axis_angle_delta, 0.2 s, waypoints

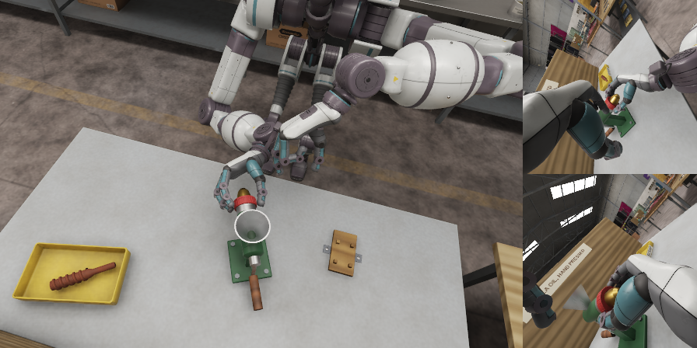R 833 -28 951, 89 46 1, 46 -88 9, 59, tips 22 18 154, 29 97 154, 6 97 155. L 742 78 1038, 40 20 -89, -43 90 1, 45, tips 21 -13 153, 21 -103 155, 9 -54 92. Base. Camera 1185 70 1659, -53 -10 -84, -29 96 7

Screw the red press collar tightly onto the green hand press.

right position: 0.0 0.0 0.0; rotation: 0.89 0.45 0.00 1.1; gripper: 3.7; thumb: 0.0 1.1 0.0; index: 0.0 -1.1 0.0; middle: 0.0 -1.1 0.0
left gripper: 4.5; thumb: 0.0 0.0 0.0; index: 0.0 -0.1 0.0; middle: 0.0 0.0 0.0
base: 0.0 0.0 0.0
